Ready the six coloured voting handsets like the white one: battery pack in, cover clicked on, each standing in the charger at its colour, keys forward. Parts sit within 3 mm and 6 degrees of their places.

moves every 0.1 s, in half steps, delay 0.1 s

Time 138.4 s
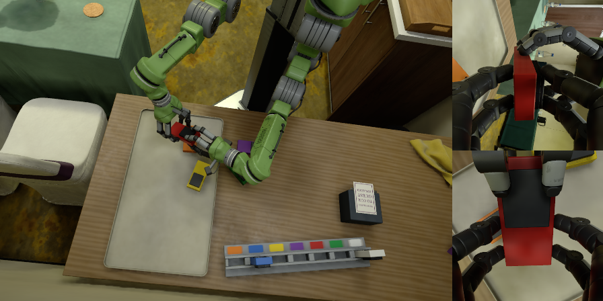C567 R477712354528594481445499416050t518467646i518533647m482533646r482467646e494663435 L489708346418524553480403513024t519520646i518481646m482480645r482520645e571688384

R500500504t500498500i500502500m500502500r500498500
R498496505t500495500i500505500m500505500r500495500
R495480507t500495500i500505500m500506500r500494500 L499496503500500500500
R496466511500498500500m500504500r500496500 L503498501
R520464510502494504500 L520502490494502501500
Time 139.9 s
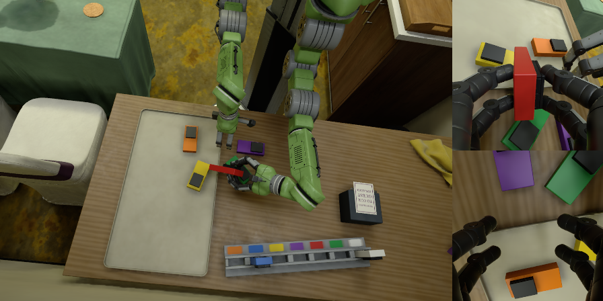C567 R526720353506600496481498402061t518461646i518538647m482538646r482461646e522668433 L530707313432562539536481592024t519520646i518481646m482480645r482520645e578676365

R597544497505482511500 L576488441417566507500
R564542500504488507500 L574488442422570505500
R534536501502494504500 L572488443425574501500
R510520502500498500500 L570488443428576499500
L572488443431580496500
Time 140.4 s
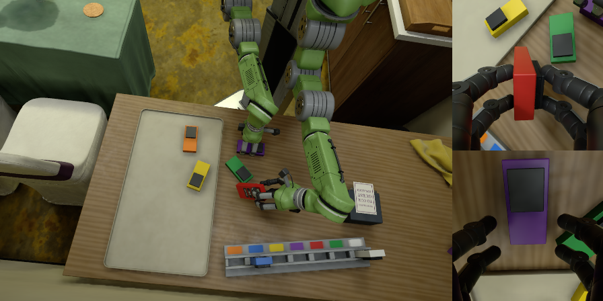C567 R541730352500600500490500400061t518461646i518538647m482538646r482461646e531670429 L550705296450583526583536544024t519520646i518481646m482481645r482520645e582665356

L573488440435584494500
L573488440439586490500
L575488439445588487500
L578488437449592482500
L581488434453594481500
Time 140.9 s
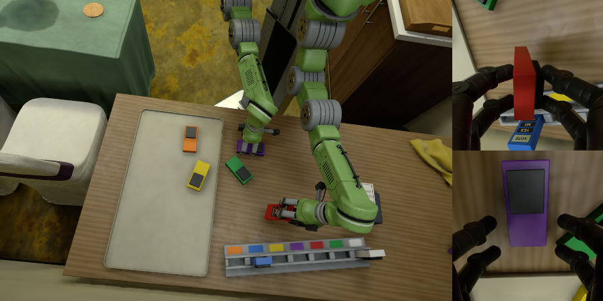C567 R541730353500600500490500400061t518461646i518538647m482538646r482461646e530671429 L571703278473596510583529453024t519520646i518481646m482481645r482520645e585664347

L585488432458592478500
L589488428463590474500e517504456
L593490426468588471500
L594494423475580472500
L587500428481566476500e525488459
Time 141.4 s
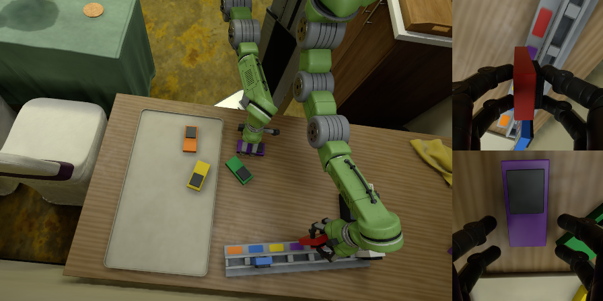C567 R541730353500600500490500400061t518461646i518538647m482538646r482461646e530671430 L595702258496600495523496403024t519520646i518481646m482481645r482520645e590665334

L561514452486540485500
L532528478
L511520495
R500498504 L503506501
hold
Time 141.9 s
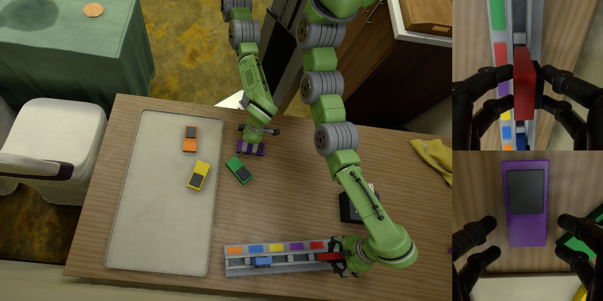C567 R541730353500600500490500400061t518461646i518538647m482538646r482461646e530671430 L604707250501599490505490401024t519520646i518481646m482481645r482520645e593664331

hold
hold
hold
L498496505
hold
hold
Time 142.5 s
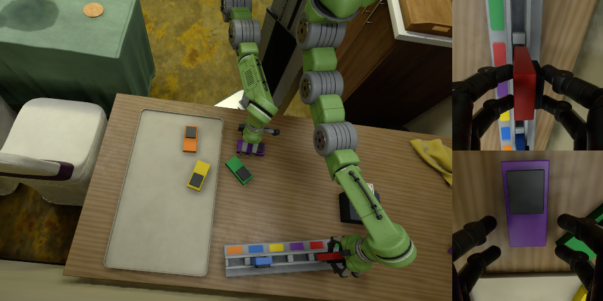C567 R541730353500600500490500400061t518461646i518538647m482538646r482461646e530671430 L604707250501599489506489401024t519520646i518481646m482481645r482520645e593665331

L500496504
hold
L500496504
R500508504500498500500 L498502505502498499500
R500526504e501526497 L497512504501494497500e498492496
R498540505t500503500i500496500m500496500r500504500e500522496 L497522504501494497500e495506498
R499540503t500510499i500485498m500485498r500515498e501530497 L498530505e499506498
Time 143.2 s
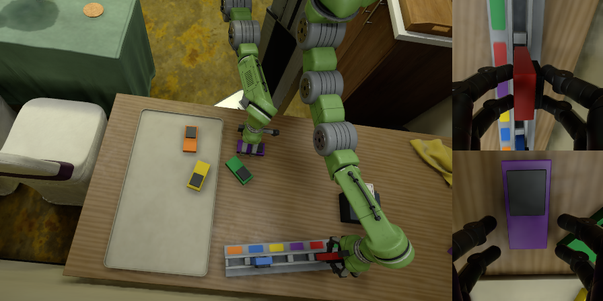C567 R541734353500600500491500400061t518461646i518538647m482538646r482461646e530674430 L604709250502599490508490401024t519520646i518481646m482481645r482520645e592665331

R499530503t500505500i500495500m500495500r500505500 L500530504
R500516504t500505500i500495500m500496500r500504500 L500528504
R501510506t500504500i500494500m500495500r500507500 L500522504
Rt500513497i500480495m500480495r500520495 L500514504
Rt500521494i500468489m500468490r500531490 L500504504
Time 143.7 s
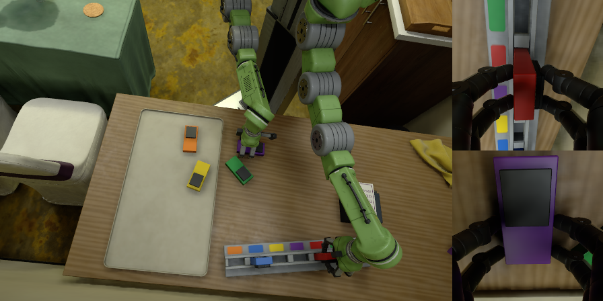C567 R541739353500600500491500400048t518468646i518532647m482532646r482468646e530678430 L603717250502600491508491401024t519520646i518481646m482480645r482520645e592668332

Rt500523493i500466487m500466488r500534488 L500500504
Rm500467488
Ri500467488
hold
R499488503 Lt500489496i500516494m500516494r500485495
R499468503 L500496504t499500500i500501500m500501500r500499500
R486442503497502499500 Lt500501500i500499500m500499500r500501500
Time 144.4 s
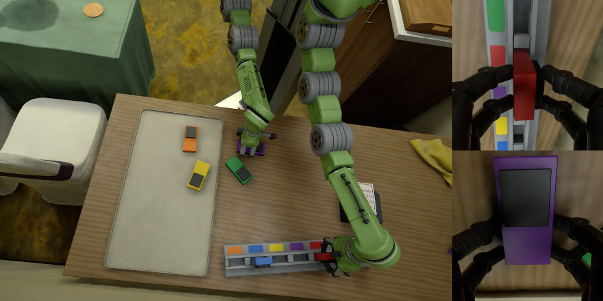C567 R541738353500600500491500400046t518469646i518531646m482530646r482469646e530677430 L603717250503600491508490401024t519520646i518480646m482480646r482520645e592668332

R460420504495510494500 Lt500501500i500499500m500499500r500501500
R425424506495518489500 Lt500501500i500498500m500498500r500501500
R394448507493524486500 Lt500502500i500498500m500498500r500502500
R376468507493526481500 Lt500507500i500492500m500492500r500508500e501504493
R374474506492528479500 L499494503t500507500
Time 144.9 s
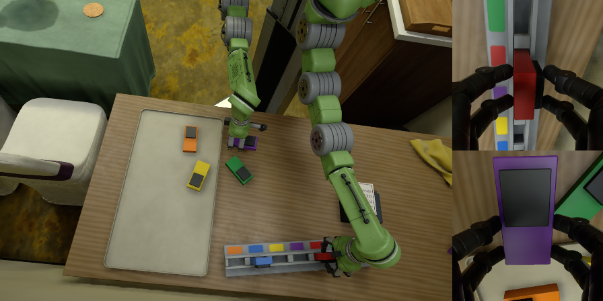C567 R523723353508599494478496403046t518469646i518531646m482530646r482469646e519672434 L603717250502600491508490401031t519524646i518477646m482477646r482523646e592668332

R374474506492528479500 L502480504t500505500
R376474507495528480500 L503462505r500502500
R377472509496528482500 L486448518501496506500m500499501r500500501
R379474508497524484500e430496489 L458448541501490515500e493514517
R394478507496518487500e436502487 L430464565501484524500
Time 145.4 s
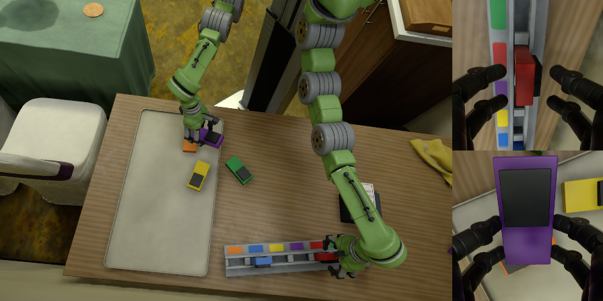C567 R491716354524596485453498412046t518469646i518531646m482530646r482469646e500668435 L601709252500600491511491401044t519530646i518470646m482470646r482530646e592668334

R421482507497512490500 L414482580504480531500
R453486505498508496500e471496492 L408492585509478536500e492508533
L408504589515476540500
R501496502498500501500 L407500588518474542500
R504498503 L407500588524474544500
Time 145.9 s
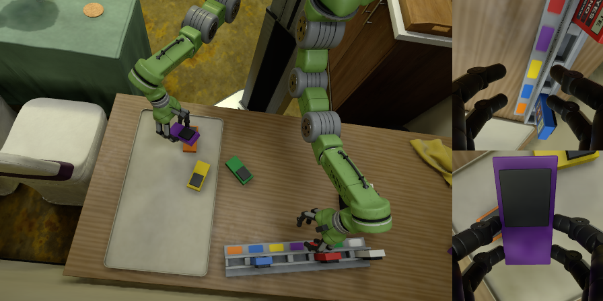C567 R476713354529594482446500416046t518469646i518531646m482530646r482469646e493668433 L577706273473596492532501405044t519530646i518470646m482470647r482530647e588675351

L405498584530476543500
L403500585534478543500
L403502585541480542500
L403502585546484540500
L403500585549486536500e484508535
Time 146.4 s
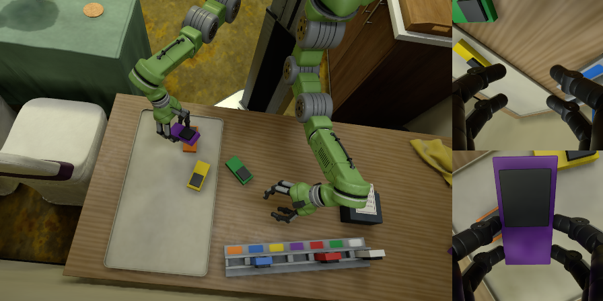C567 R476713354529594482446500416046t518469646i518531646m482530646r482469646e493668433 L551705295440580508544541420044t519530646i518470646m482470647r482530647e584675366

L405502584549490532500e483524528
L403502585552494528500e479532526
L402500586552496524500
L403500585550500520500
L403500585548502517500
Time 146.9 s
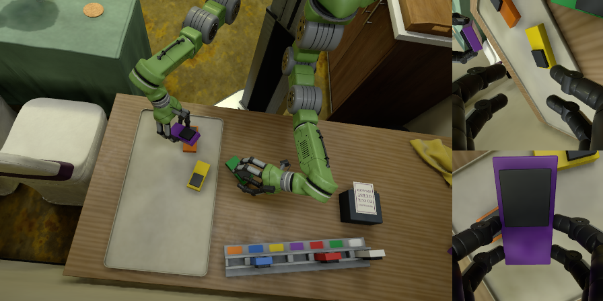C567 R476713354529594482446500416046t518469646i518531646m482530646r482469646e493669433 L523705319421551534534582454044t519530646i518470646m482470647r482530647e579681375

L402502586546504513500
L403500583540506509500
L417500572532506507500
L438500555522504505500
L462500536513502505500
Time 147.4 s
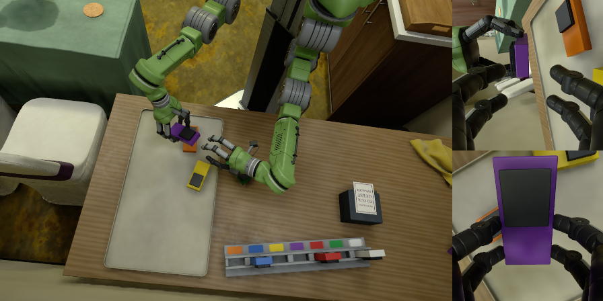C567 R476713354529594482446500416046t518469646i518531646m482530646r482469646e493669433 L501705337420533550527594481044t519530646i518470646m482470647r482530647e573684380

L485498519
hold
L502500504500500500500
hold
hold
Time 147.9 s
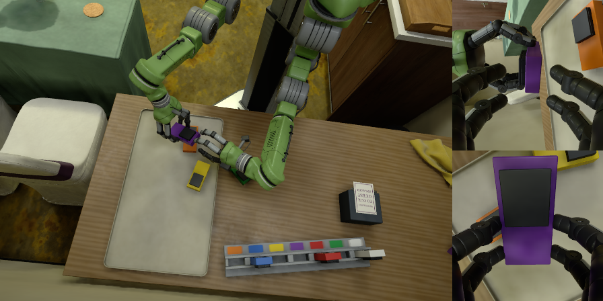C567 R476713354529594482446500416046t518469646i518531646m482530646r482469646e493669433 L498705340420530552525596484044t519530646i518470646m482470647r482530647e573684381

L483506515
L465516528501500502500t500497500i500502500m500503500r500497500
L456518533i500504500m500505499r500495499
L461514530t500491498i500513497m500514496r500486496
L475506521498498501500t500497500i500503500m500504500r500496500
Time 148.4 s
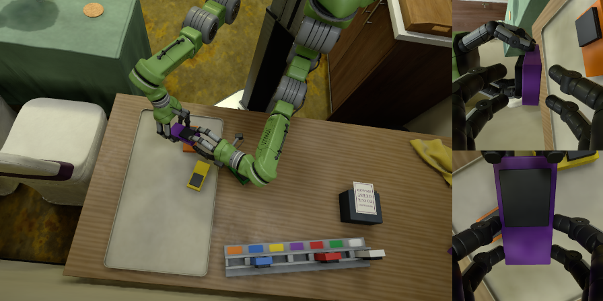C567 R476713354529594482446500416046t518469646i518531646m482530646r482469646e493669433 L491709345420529552524596485039t519527646i518472646m482473646r482527646e571687384

L489502510t500496501i500504501m500503501r500497501
Lt500498501i500497502m500496502r500504502
Lt500496501
Lt500496499i500505499m500506499r500494499
Lt500488496i500519494m500520494r500480494
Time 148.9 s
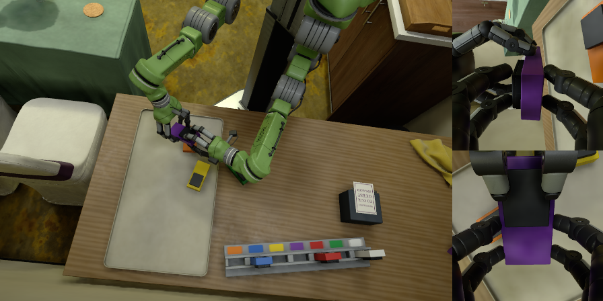C567 R476713354529594482446500416046t518469646i518531646m482530646r482469646e493669433 L489709347419529551524596484030t519521647i518476647m482476647r482524647e571688385

Lt500481491i500530487m500531487r500469487
Lt500478490i500531485m500532485r500469485
Li500530486m500530485
hold
Lr500471486
L504498503
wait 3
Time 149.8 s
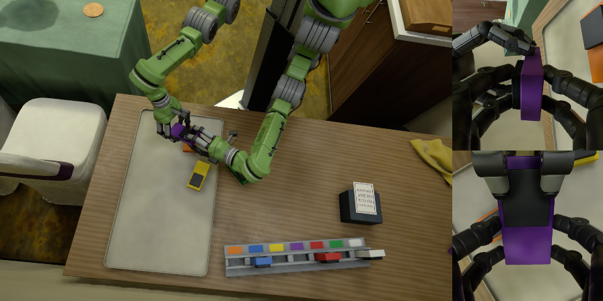C567 R476713354529594482446500416046t519468646i518531646m482531646r482468646e493669433 L489709347419529551524596484024t519519646i518480646m482480646r482519646e571688385

Rt500511498i500483496m500483496r500517496 L503496501
R501498502t500499500i500499500m500499500r500501500 L504496500
Ri500501500m500501500r500499500 Le500506496
Rt500499500i500502500m500502500r500499500
Rt500499500i500502500m500502500r500499500
R500494504t500498500i500502500m500502500r500498500
R495480507t500494500i500506500m500506500r500494500
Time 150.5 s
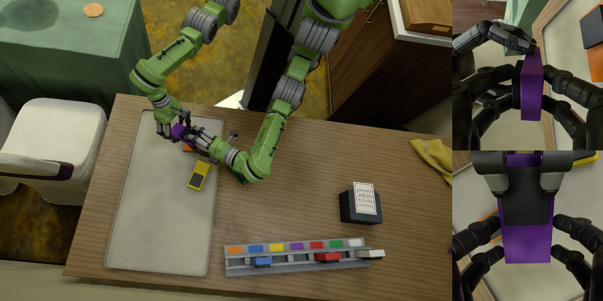C567 R476713354529594482446500416052t519466646i518534646m482533646r482466646e493669433 L489709346419529551524596484024t519519646i518480646m482480646r482519646e571689385

R491466509498496501500t500495500r500495500 L503498501
R495468509494470510500 L518500491501500497500
R506482508489440519500 L538502477504496494500
R517506503487420524500 L560500455506490481500
R522524500488412526500 L575494435509482469500
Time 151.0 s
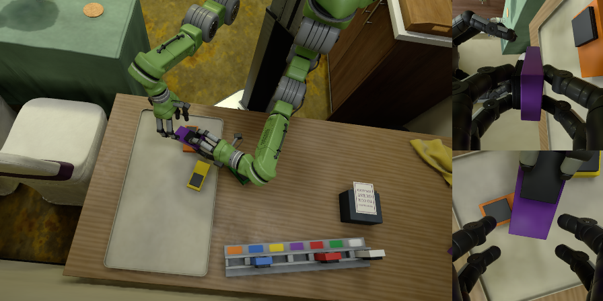C567 R477709355523596486490488401062t519461646i518539646m482539646r482461646e494668432 L499710339420535548534593489024t519519646i518480646m482480646r482519646e573687383

R524534499488410526500 L582490422513476458500
R521532498490410525500 L585488419517470452500
R521532498493410521500 L584486417518464449500
R521530498494410521500 L584484417517458447500
R521532498496410520500 L584484417518452445500
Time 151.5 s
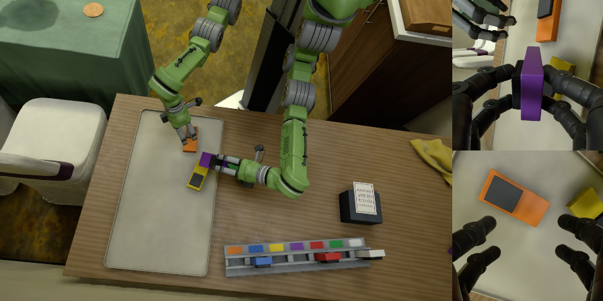C567 R482717354513599492563486423062t519461646i518539646m482539646r482461646e500677429 L519708318427559534567573516024t519519646i518480646m482480646r482519646e576677373

R521534498500410518500 L584484417518448445500
R520536499502412517500 L583484415517442447500
R518538500503416514500 L583486415516440450500
R512536501503434510500 L584486417514436451500
R505526502503456505500 L583484415512434452500
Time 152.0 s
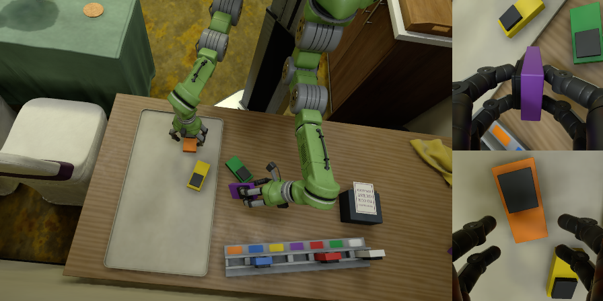C567 R486727354502600499599498488062t519461646i518539646m482539646r482461646e505685426 L542706294449585513571532562024t519519646i518480646m482480646r482519646e579666362

R502512504502478504500 L581484416509432455500
L581486416508434458500
L581486416506436462500
R502498504498500501500 L583486415500438464500
L583486415498442468500
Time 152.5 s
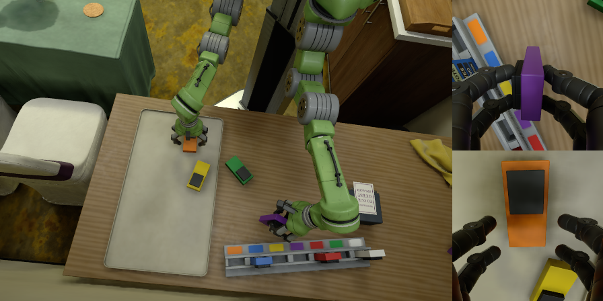C567 R486729354500600500600500498062t519461646i518539646m482539646r482461646e506686426 L564704271480598501530506595024t519519646i518480646m482480646r482519646e580656347

L583488415497446470500
R499498503 L580492417497454475500
L573498422495462480500
L552514448494478487500
L528526475495492494500
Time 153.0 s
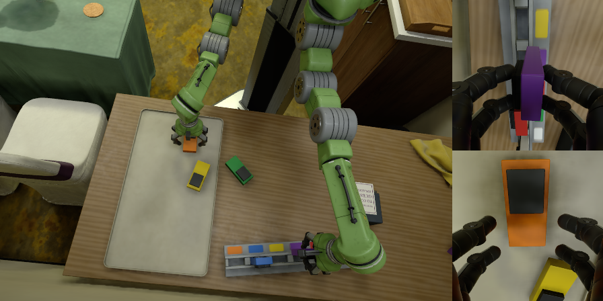C567 R486729353500600500600500498062t519461646i518539646m482539646r482461646e505686426 L584704250499600497495503600024t519519646i518480646m482480646r482519646e583646330

L510522493
hold
hold
hold
hold
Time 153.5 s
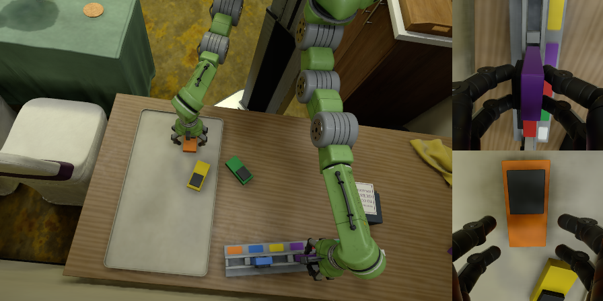C567 R486729354500600500600500498062t519461646i518539646m482539646r482461646e505686426 L585708249500600496494504600024t519519646i518480646m482480646r482519646e584648329

hold
hold
L499496507
hold
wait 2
R499516503 L498506505
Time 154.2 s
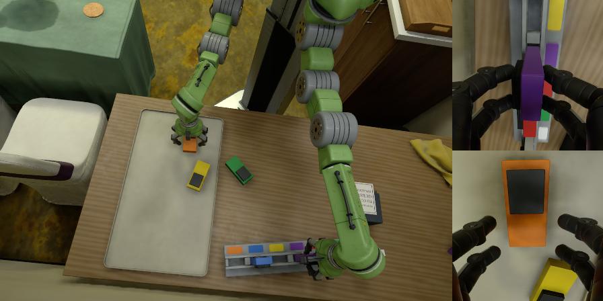C567 R486729354500600500600500498062t519461646i518539646m482539646r482461646e505686426 L585708249500600496494504600024t519519646i518480646m482480646r482519646e584648330

R499534503t500503500i500498500m500498500r500502500e499508498 L498514505499502498500e497520495
R499542503t500506500i500492500m500492500r500508500e500506500 L498524505e497534495
R501536502500500500500t500502500i500498500m500498500r500502500e501502502 L500528504e498538496
R502522504t500505500i500495500m500495500r500505500 L501530506e500532496
R502508504t500505500i500495500m500495500r500505500e501502497 L500524504e500520496
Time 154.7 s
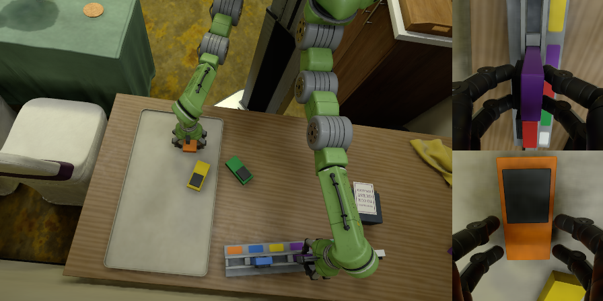C567 R486738353500600501600500498054t519465646i518535646m482535646r482465646e506688427 L585714249501600496495504600024t519519646i518480646m482480646r482519646e583656330

R500502504i500495500m500495500r500505500 L501518506e500512496
Rt500501500i500498500m500498500r500502500 L500508504e500504496
Rt500509498i500486497m500486497r500514497 Le500502496
Rt500518495i500473492m500474492r500526492
Rt500524492i500466488m500467488r500533488
